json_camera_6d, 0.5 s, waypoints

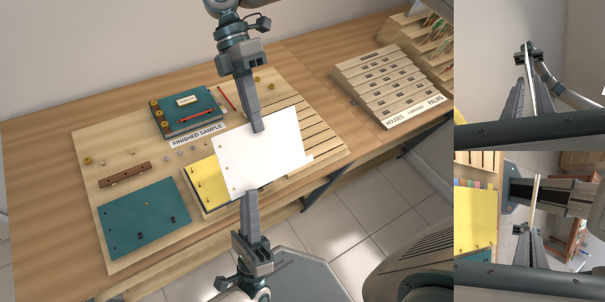R 64 -53 536, 29 91 28, 38 16 -91, 2. L 49 94 556, -5 -98 -20, 38 17 -91, 20. Base. Camera 695, 6 -53 -84
{"right": {"position": [0.064, -0.053, 0.536], "rotation": [0.881, -0.369, 0.297, 0.376, 0.164, -0.912], "gripper": 0.002}, "left": {"position": [0.049, 0.094, 0.556], "rotation": [-0.925, 0.122, -0.360, 0.376, 0.165, -0.912], "gripper": 0.020}, "base": [0.000, 0.000, 0.000]}

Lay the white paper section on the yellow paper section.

{"right": {"position": [0.064, -0.053, 0.536], "rotation": [0.880, -0.371, 0.297, 0.376, 0.162, -0.912], "gripper": 0.000}, "left": {"position": [0.048, 0.093, 0.556], "rotation": [-0.925, 0.121, -0.360, 0.376, 0.165, -0.912], "gripper": 0.000}, "base": [0.000, 0.000, 0.000]}
